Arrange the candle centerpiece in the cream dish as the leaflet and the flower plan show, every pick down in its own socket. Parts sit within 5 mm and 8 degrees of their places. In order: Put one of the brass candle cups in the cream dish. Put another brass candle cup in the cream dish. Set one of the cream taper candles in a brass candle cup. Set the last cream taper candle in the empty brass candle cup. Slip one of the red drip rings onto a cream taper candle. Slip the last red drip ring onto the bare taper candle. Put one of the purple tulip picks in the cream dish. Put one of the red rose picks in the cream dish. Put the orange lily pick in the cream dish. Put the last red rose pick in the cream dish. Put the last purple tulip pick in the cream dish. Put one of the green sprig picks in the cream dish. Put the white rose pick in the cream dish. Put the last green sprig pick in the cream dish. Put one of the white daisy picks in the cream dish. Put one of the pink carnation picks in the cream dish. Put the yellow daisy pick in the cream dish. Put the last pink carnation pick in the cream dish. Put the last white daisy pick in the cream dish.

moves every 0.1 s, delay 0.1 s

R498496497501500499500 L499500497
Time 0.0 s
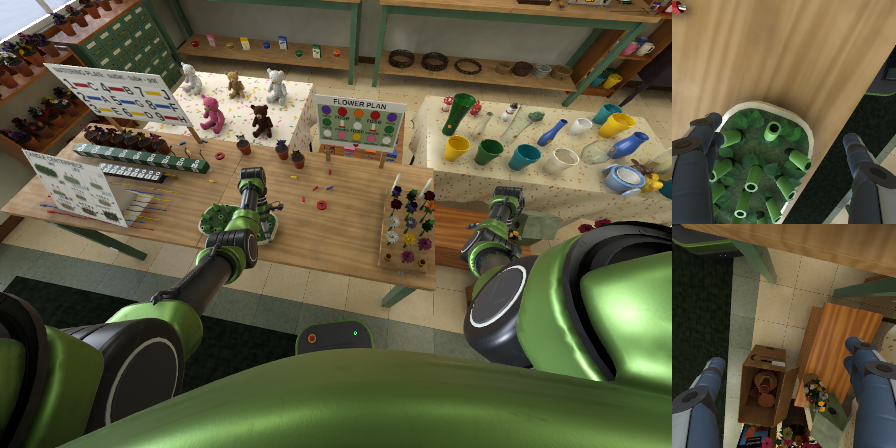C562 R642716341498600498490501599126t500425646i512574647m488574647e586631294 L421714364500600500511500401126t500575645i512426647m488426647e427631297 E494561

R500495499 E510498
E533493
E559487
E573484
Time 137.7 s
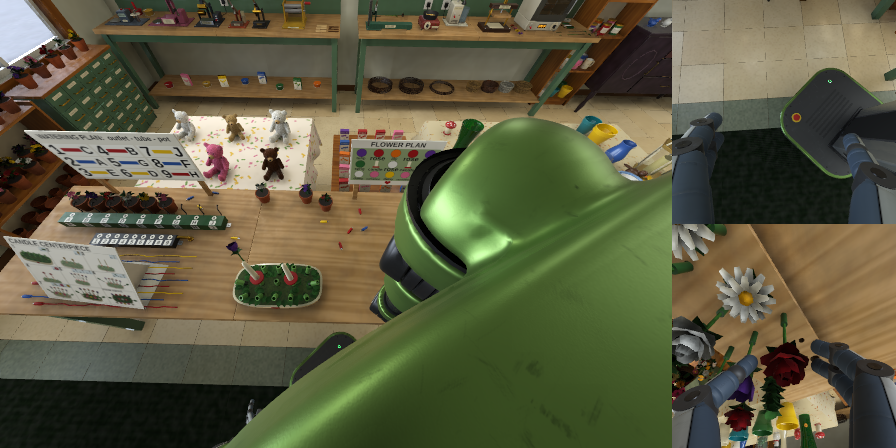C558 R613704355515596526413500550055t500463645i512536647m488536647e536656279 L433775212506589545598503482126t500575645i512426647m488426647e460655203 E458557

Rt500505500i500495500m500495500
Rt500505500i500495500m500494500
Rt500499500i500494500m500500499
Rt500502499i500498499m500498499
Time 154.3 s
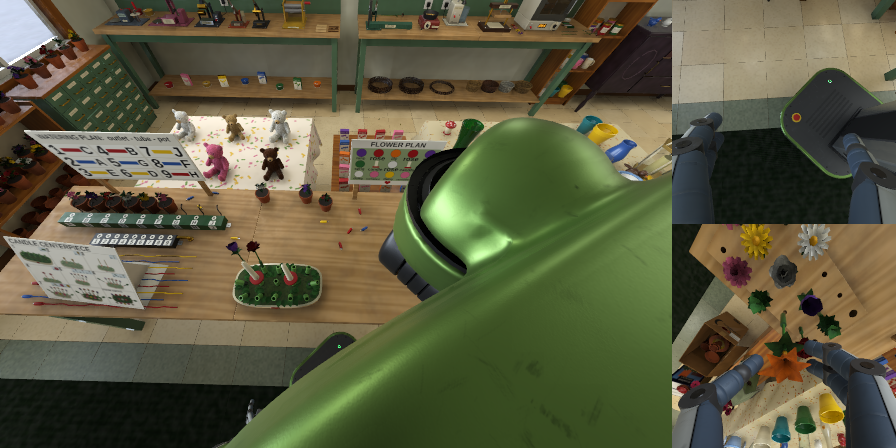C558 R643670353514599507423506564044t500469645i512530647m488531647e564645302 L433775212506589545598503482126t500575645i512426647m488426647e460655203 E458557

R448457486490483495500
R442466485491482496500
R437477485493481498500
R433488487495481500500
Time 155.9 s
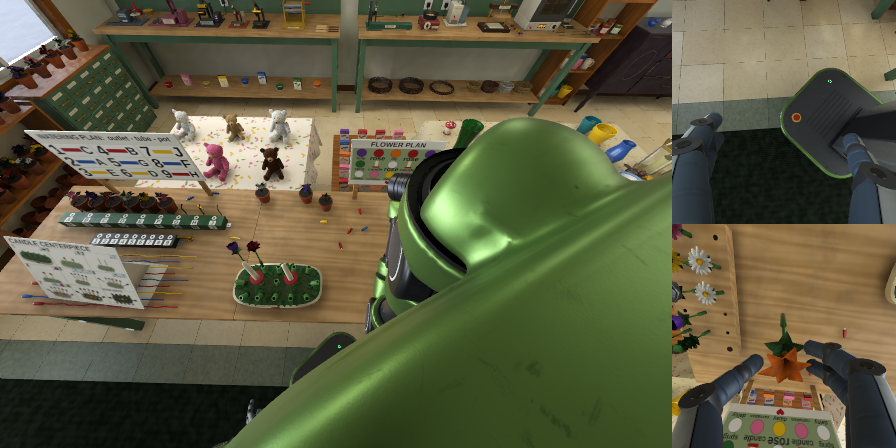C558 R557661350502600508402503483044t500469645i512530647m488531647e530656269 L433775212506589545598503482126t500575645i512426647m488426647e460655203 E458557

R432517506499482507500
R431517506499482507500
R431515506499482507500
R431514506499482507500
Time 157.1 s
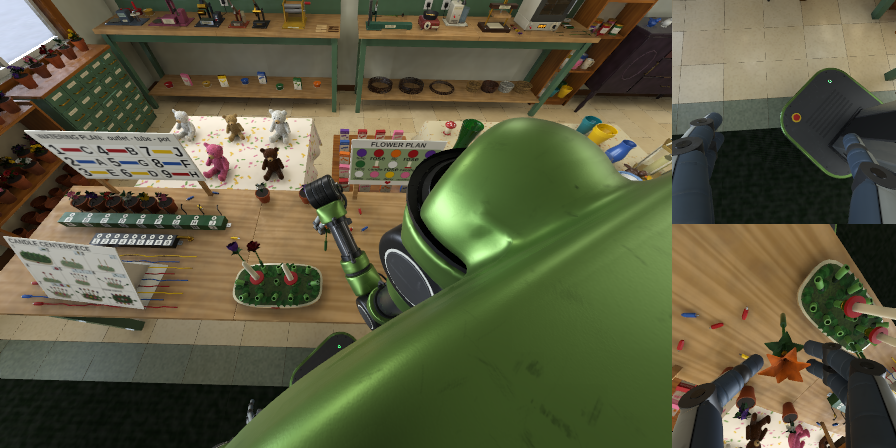C558 R486673356480598495431482430044t500469645i512530647m488531647e526656279 L433775212506589545598503482126t500575645i512426647m488426647e461655203 E458557

R427501495495483503500
R428500494494483502500
R429503491494484501500
R430507488493484500500
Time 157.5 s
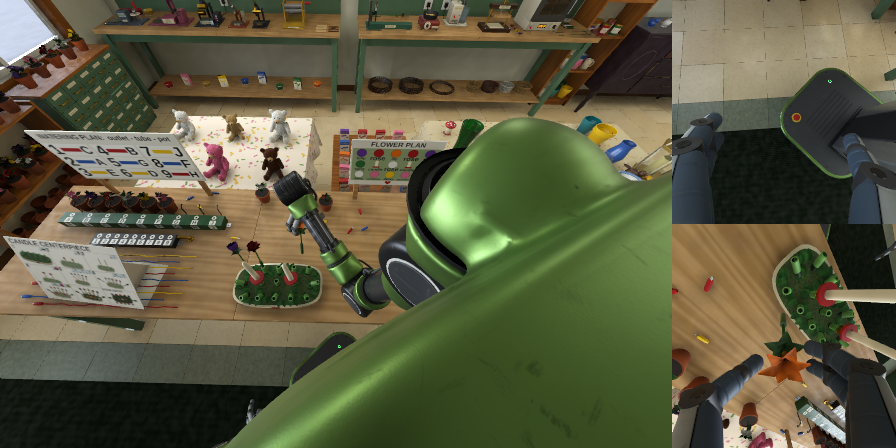C558 R458673355480597483449475418044t500469645i512530647m488531647e513652290 L433775212506589545598503482126t500575645i512426647m488426647e461655203 E458557

R440513486493486499500
R455519486494490499500
R473519488496494499500
R487513491498497500500
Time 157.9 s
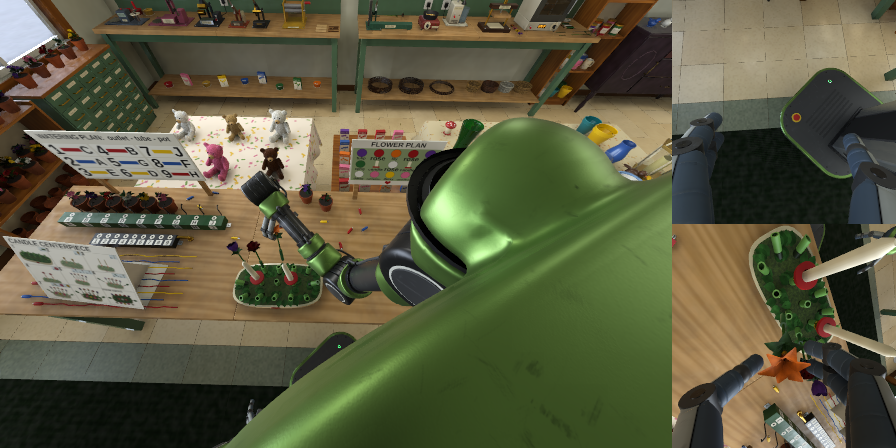C558 R441676352485595474460470413044t500469645i512530647m488531647e505649294 L434775212506589545598503482126t500575645i512426647m488426647e461655203 E458557

hold
R499502497
hold
hold
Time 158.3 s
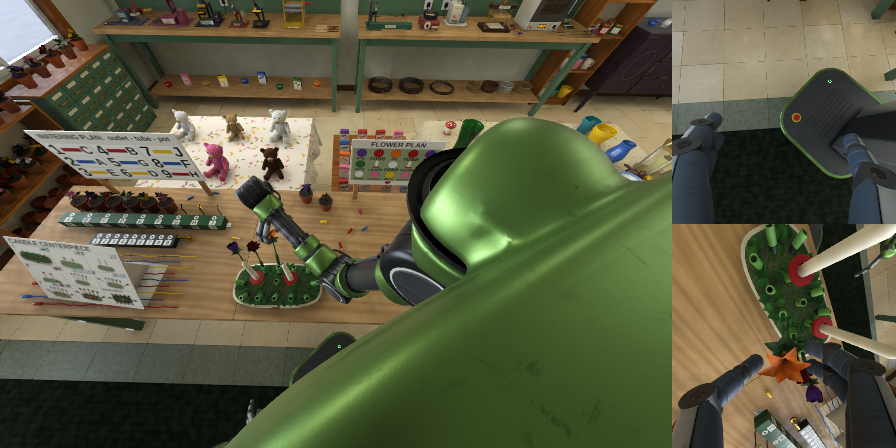C558 R437680350486595472463468413044t500469645i512530647m488531647e503649294 L434775212506589545598503482126t500575645i512426647m488426647e461655203 E458557

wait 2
R500502497501500501500
R500504497501501502500
R500506496501501502500
R500507496501501502500
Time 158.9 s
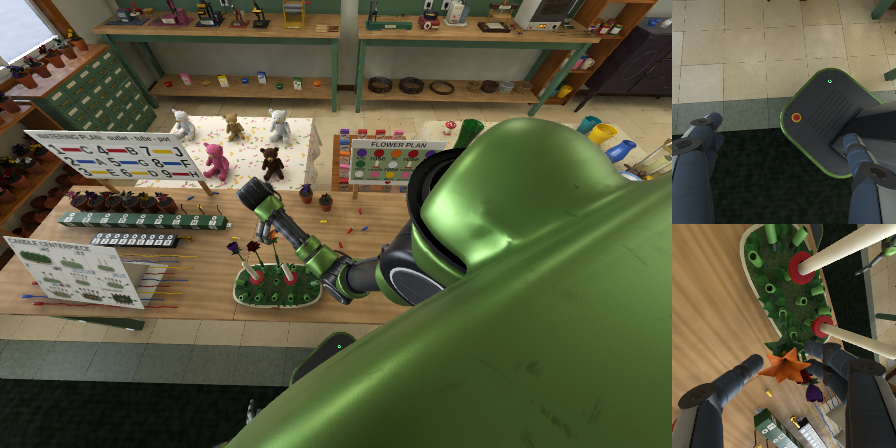C558 R437680350484595472463468413044t500469645i512530647m488531647e504649294 L434775212506589545598503482126t500575645i512426647m488426647e461655203 E458557

R500507496
R500507496501500501500
R500507496
R500507495
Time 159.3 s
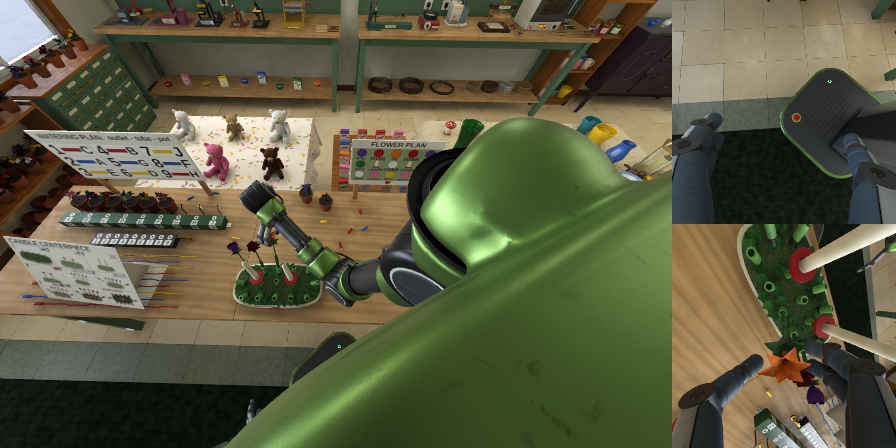C558 R437683349482595473463468413044t500469645i512530647m488531647e505650293 L434775212506589545598503482126t500575645i512426647m488426647e461655203 E458557

R501507495
R501507495
R501507496
R500507496
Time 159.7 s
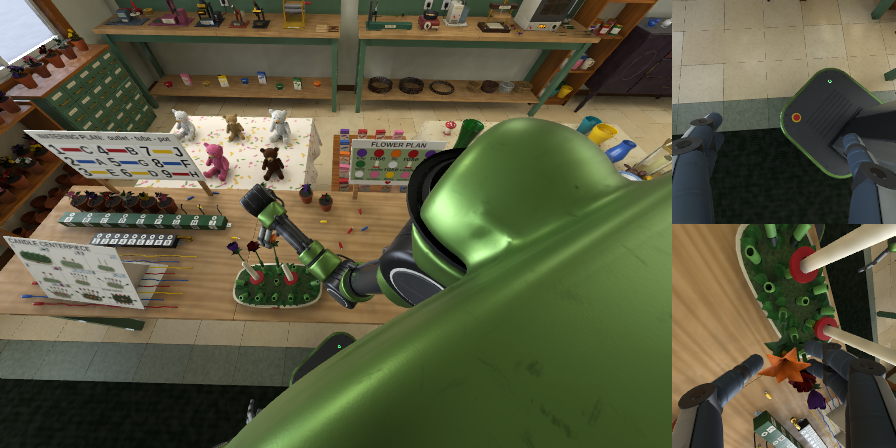C558 R437685348482595473463468413044t500469645i512530647m488531647e506651292 L434775212506589545598503482126t500575645i512426647m488426647e461655203 E458557

R500507496
R500507495
R500507495
R500507495
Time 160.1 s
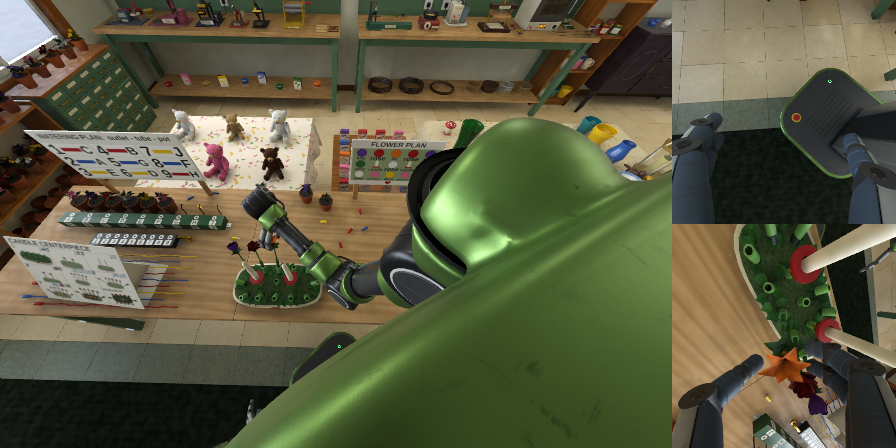C558 R437688347482595473463468413044t500469645i512530647m488531647e507651291 L434775212506589545598503482126t500575645i512426647m488426647e461655203 E458557

R500507496
R500507496
R500506496
hold
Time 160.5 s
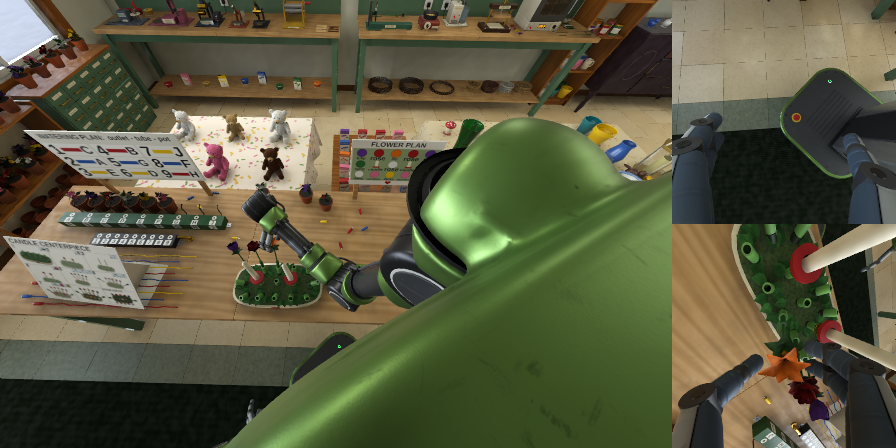C558 R437690347482595473463468413044t500469645i512530647m488531647e508651290 L434775212506589545598503482126t500575645i512426647m488426647e461655203 E458557

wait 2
Rt500505499i500497499m500496499
Rt500499500i500499500m500499500
Rt500498500i500502500m500502500
Rt500497500i500503500m500503500
Rt500497500i500504500m500504500
Rt500493500i500508500m500507500
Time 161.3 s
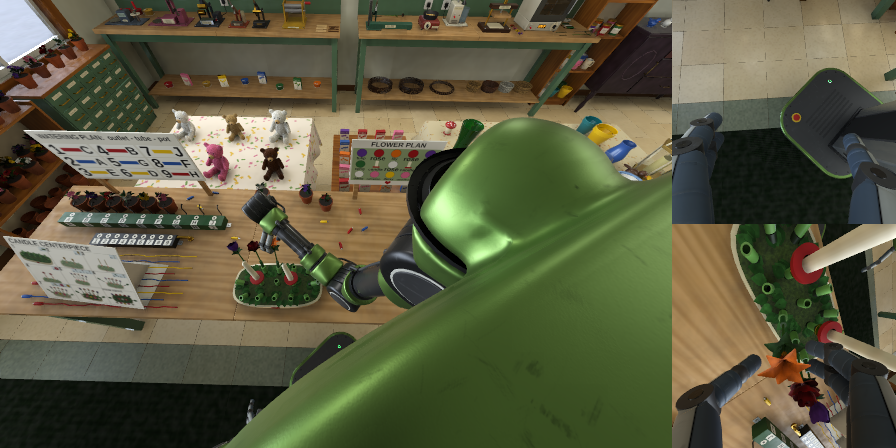C558 R437690346482595473463468413049t500466645i512532647m488533647e508651290 L434775212506589545598503482126t500575645i512426647m488426647e461655203 E458557

Rt500495500
Rt500496500
hold
hold
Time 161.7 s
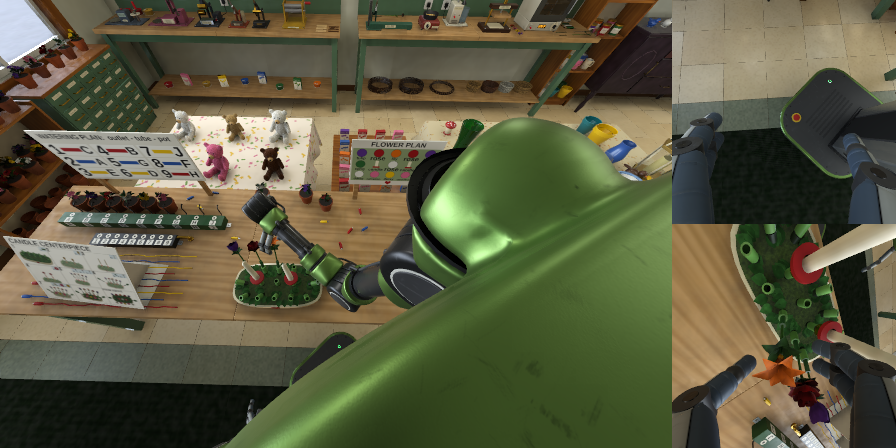C558 R437690346482595473463468413061t500460645i512539647m488539647e508652290 L434775212506589545598503482126t500575645i512426647m488426647e461655203 E458557

R501494501
R502482505500501500500
R510472510501504500500
R524469513503508500500
R540473515504513500500
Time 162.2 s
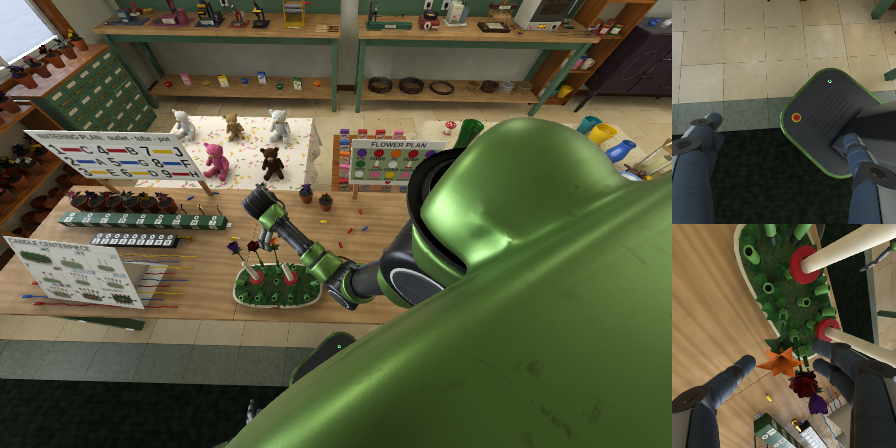C558 R438686348482595474461469413062t500460645i512539647m488539647e507651291 L434775212506589545598503482126t500575645i512426647m488426647e461655203 E458557

R554481513504517499500
R564489511504519499500
R568496509504520499500
R569500508504520498500
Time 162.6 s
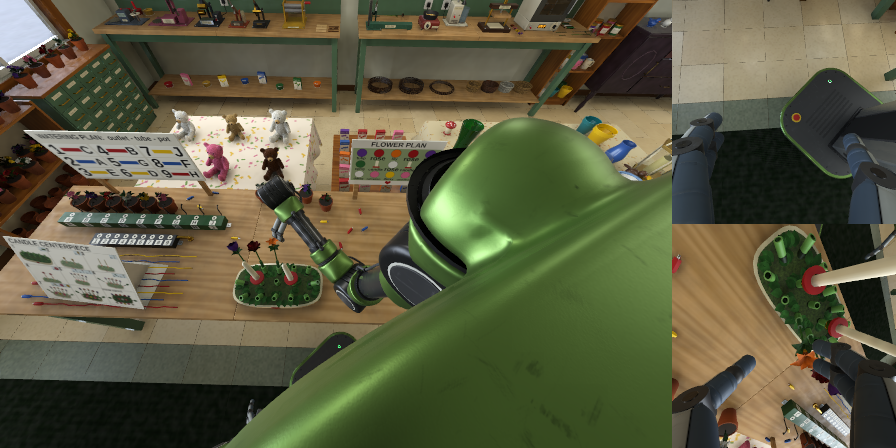C558 R454678354478596482446472420062t500460645i512539647m488539647e514653289 L434775212506589545598503482126t500575645i512426647m488426647e461655203 E458557

R569502506503520498500
R569502505503520498500
R569502505502519497500
R569502505502519497500
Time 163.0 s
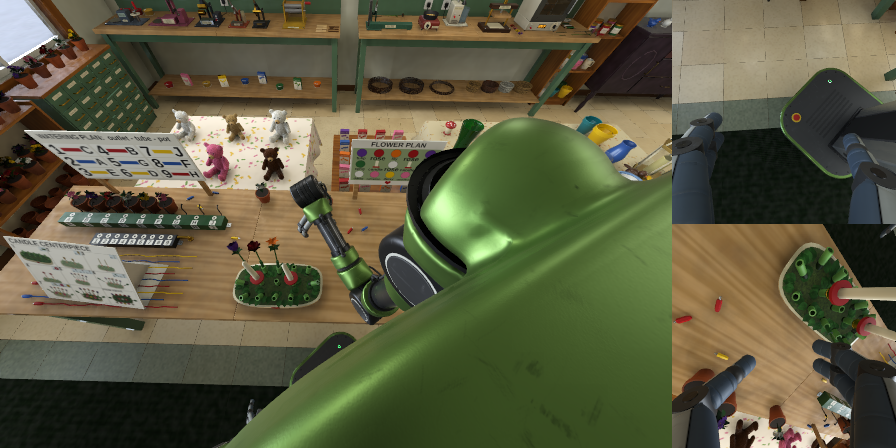C558 R478678357476597491429476434062t500460645i512539647m488539647e524655281 L433775212506589545598503482126t500575645i512426647m488426647e461655203 E458557

R569502506501519496500
R569501506501520496500
R569501506501520496500
R569501505501520496500
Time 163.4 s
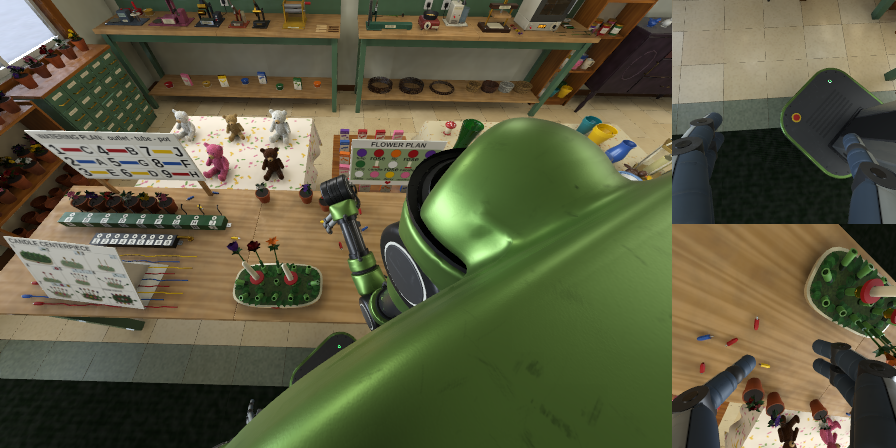C558 R502678360478597498415479452062t500460645i512539647m488539647e529656276 L433775212506589545598503482126t500575645i512426647m488426647e461655203 E458557

R569501505500520496500
R570501505500521496500
R570501504500521496500
R570501504500521496500
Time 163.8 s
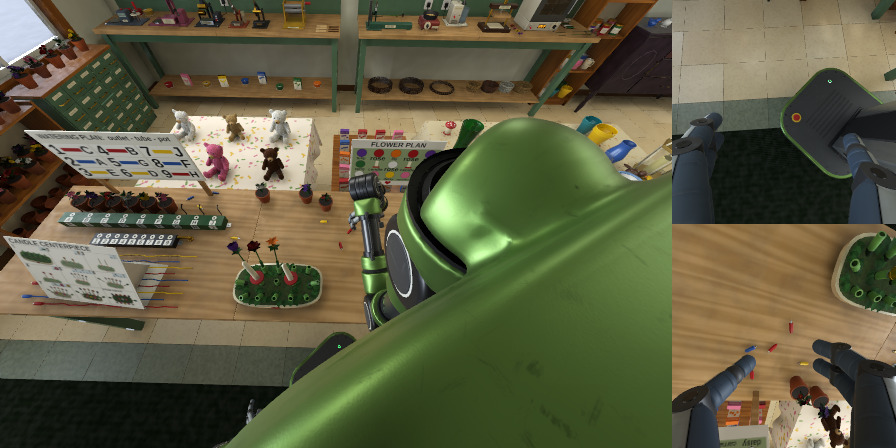C558 R525678362481598503405482474062t500460645i512539647m488539647e531656274 L433775212506589545598503482126t500575645i512426647m488426647e461655203 E458557

R570501504500521496500
R570501504500521496500
R570500504500521496500
R570500504500521495500
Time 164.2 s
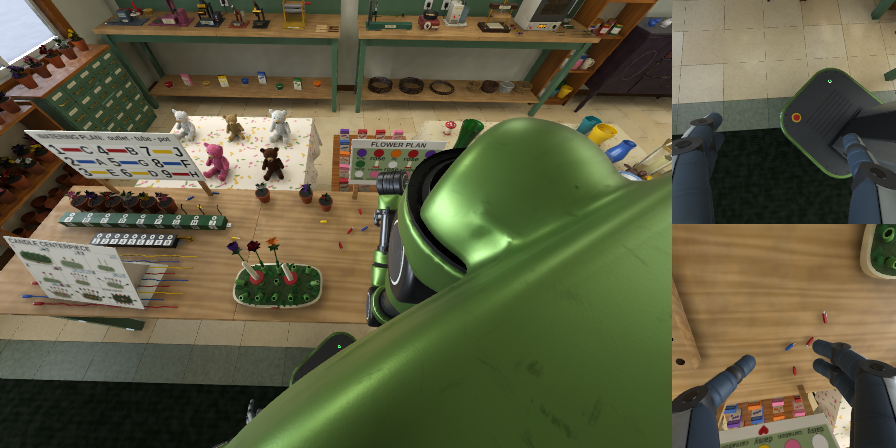C558 R552678364486599508401486501062t500460645i512539647m488539647e532656279 L433775212506589545598503482126t500575645i512426647m488426647e461655203 E458557

R570500504500521495500
R570501504501520495500
R570501504501520496500
R570501504500520496500
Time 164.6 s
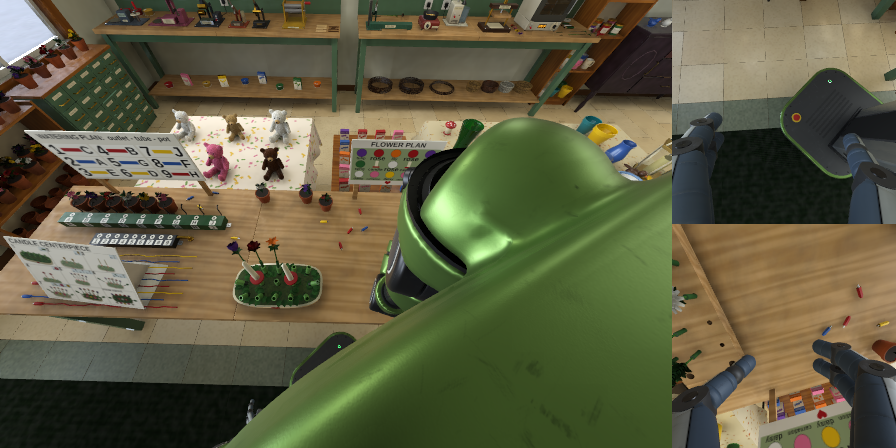C558 R573678365492599510403490523062t500460645i512539647m488539647e536655285 L433775212506589545598503482126t500575645i512426647m488426647e461655203 E458557

R570500504500520496500
R570500504500520496500
R570501504500520496500
R570502504500520496500
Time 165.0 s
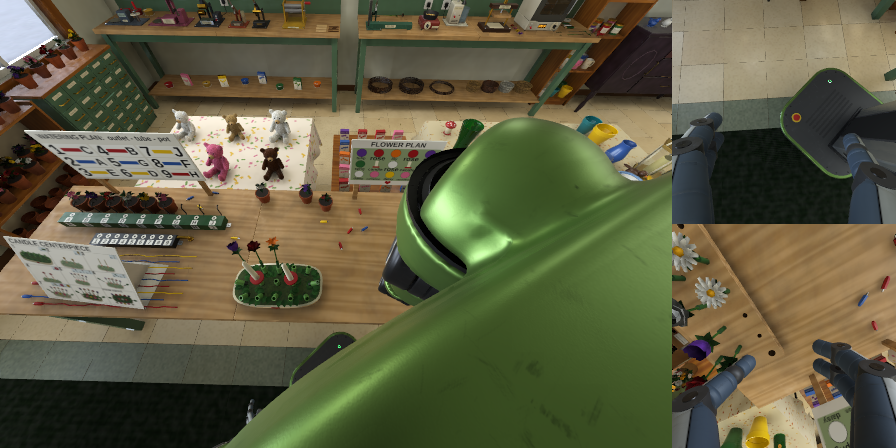C558 R600679367499599511412494548062t500460645i512539647m488539647e547651297 L433775212506589545598503482126t500575645i512426647m488426647e460655203 E458557

R569503504500520496500
R568505504500521496500
R568507504500521496500
R566513504500521497500
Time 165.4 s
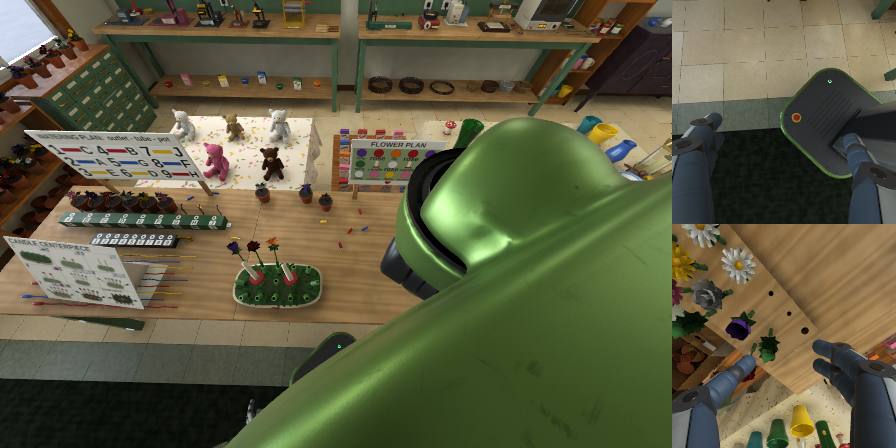C558 R621680369505599510424497565062t500460645i512539647m488539647e556646305 L433775212506589545598503482126t500575645i512426647m488426647e460655203 E458557

R563519505501521497500
R553525504501519497500
R538529502501515497500
R522525500500509498500
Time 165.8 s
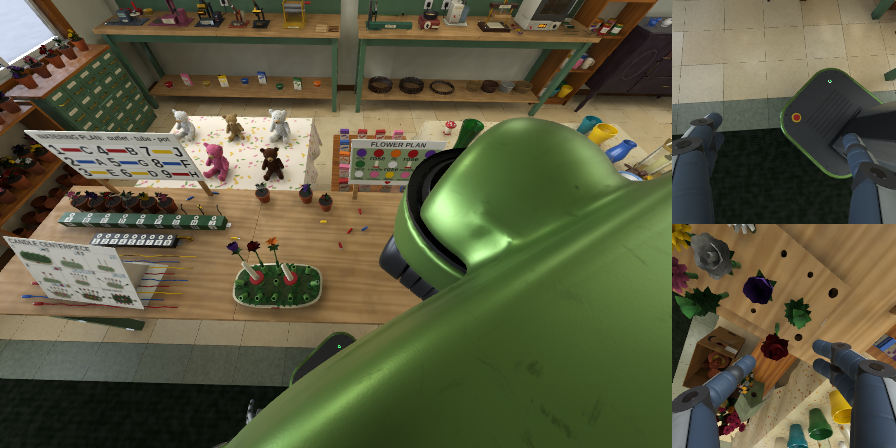C558 R644687371511599508444499583062t500460645i512539647m488539647e572634315 L433775211506589545598503482126t500575645i512426647m488426647e460655202 E458557

R509515499
hold
hold
hold
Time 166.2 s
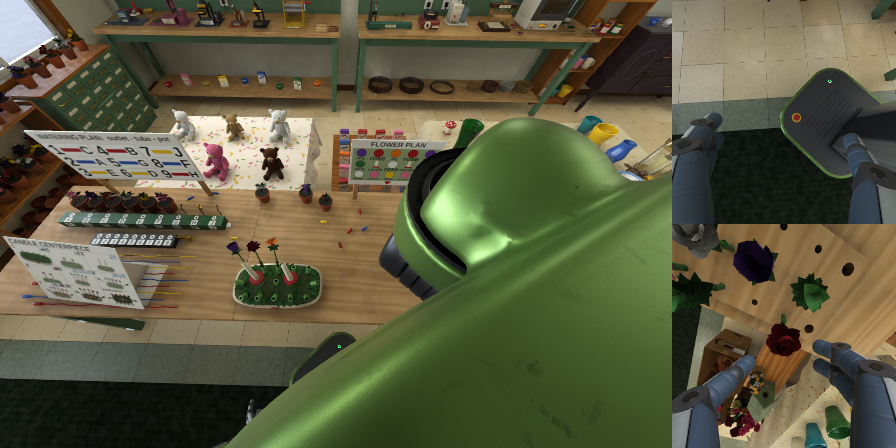C558 R648692371512599507449500586062t500460645i512539647m488539647e574632316 L433775211506589545598503482126t500575645i512426647m488426647e460655202 E458557

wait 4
R499500497
hold
hold
hold
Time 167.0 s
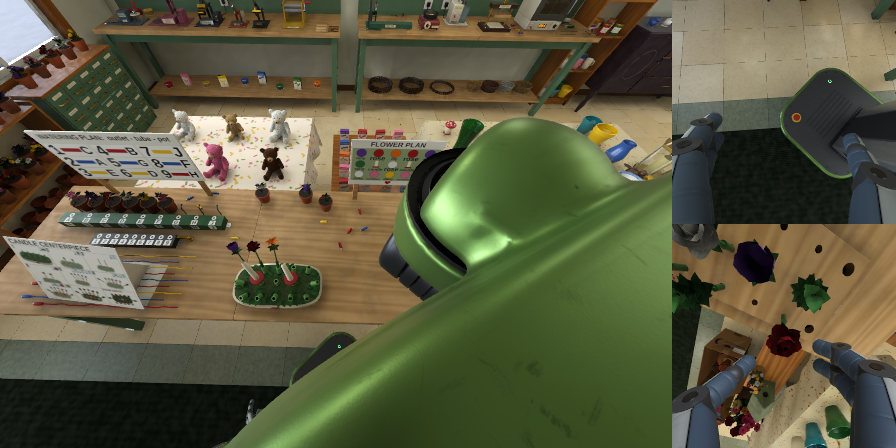C558 R648692371513599507449500586062t500460645i512539647m488539647e574632316 L433775211506589545598503482126t500575645i512426647m488426647e460655203 E458557

R499507498
R500515498
R500521498501501500500
R500522498
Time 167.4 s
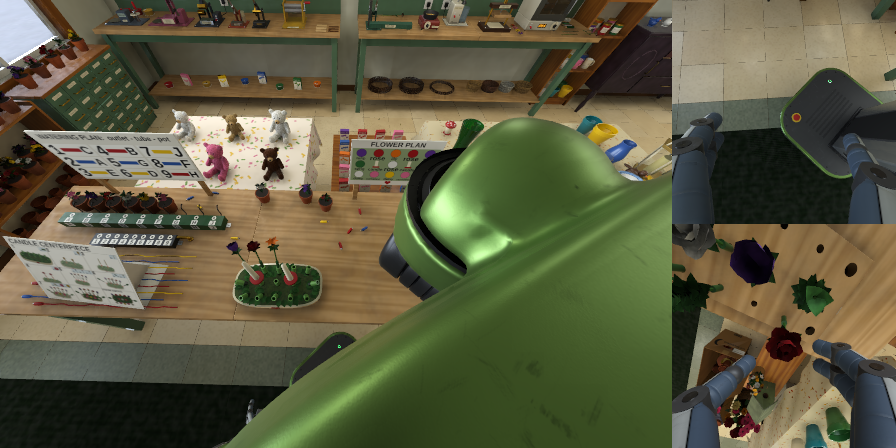C558 R648695371513599507449500586062t500460645i512539647m488539647e574632316 L433775212506589545598503482126t500575645i512426647m488426647e460655203 E458557

R500522497
R500520497
R499514497
hold
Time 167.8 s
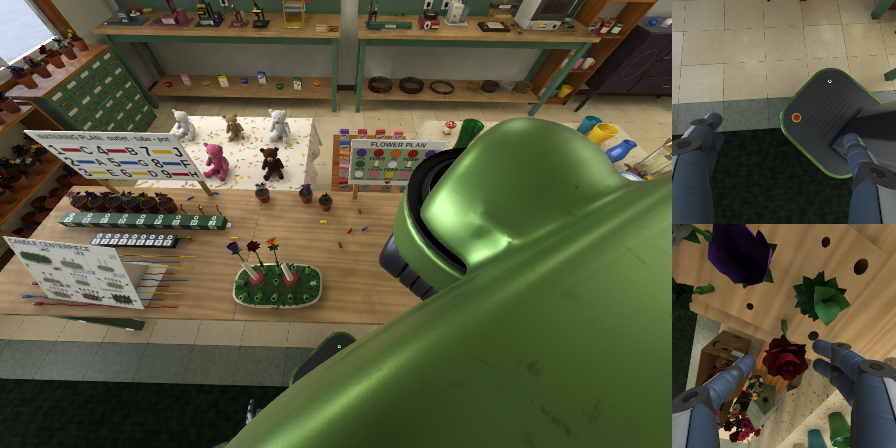C558 R648702371513599508450500586062t500460645i512539647m488539647e575631317 L433775211506589545598503482126t500575645i512426647m488426647e460655202 E458557

hold
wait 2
Rt500505500i500495500m500495500
hold
Rt500505500i500495500m500495500
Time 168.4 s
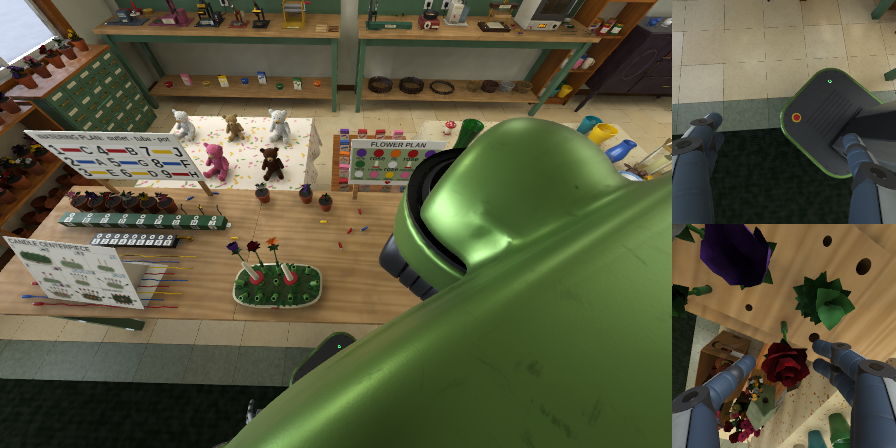C558 R648703371513599508450500586060t500461645i512538647m488539647e575631317 L433775211506589545598503482126t500575645i512426647m488426647e460655202 E458557

Rt500505500i500495500m500495500
Rt500505500i500495500m500495500
Rt500505500i500495500m500494500
Rt500499500i500499500m500499500
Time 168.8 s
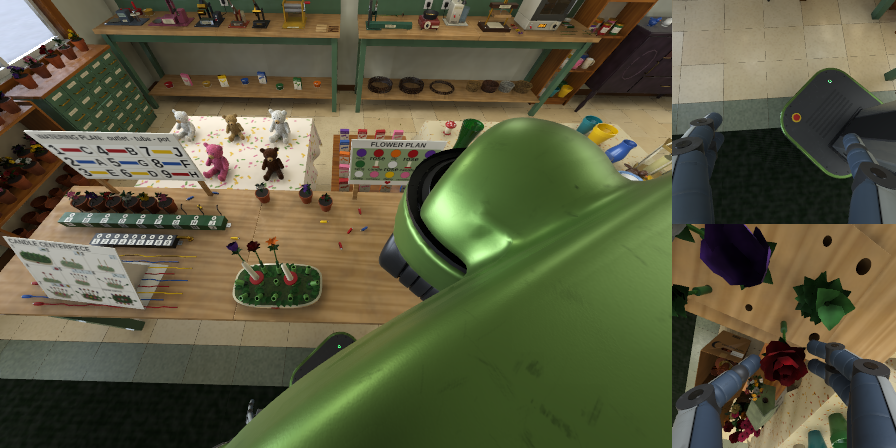C558 R648703371513599508450500586048t500467645i512532647m488533647e575631317 L433775211506589545598503482126t500575645i512426647m488426647e460655202 E458557

Rt500503499i500498499m500497499
Rt500507499i500496499m500495499
Rt500510498i500494499m500493498
R500493498
R500482498t500509498i500493499m500493498
R499472498
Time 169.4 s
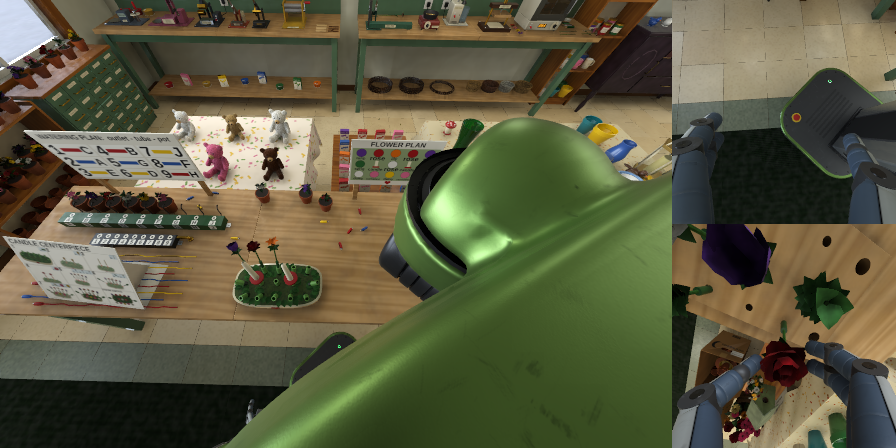C558 R648702371513599508450500586046t500468645i512531646m488532646e575631317 L433775211506589545598503482126t500575645i512426647m488426647e460655202 E458557

R497466500500499500500
R490464506501495500500
R479464517502490501500
R465467524503484501500
